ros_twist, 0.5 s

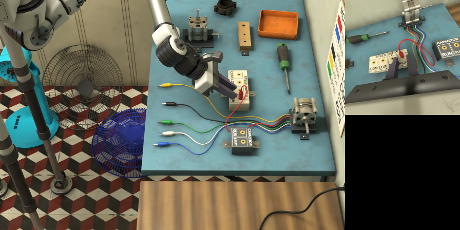R 805 -123 69, 74 -2 -67, -3 -100 -1, 22. Camera 684 -1260 1238, -3 67 -74, 100 0 -4

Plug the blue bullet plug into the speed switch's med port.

twist: {linear: {x: -0.109, y: -0.050, z: 0.044}, angular: {x: 0.01, y: 0.68, z: 0.05}}
gripper: {position: 0.022}
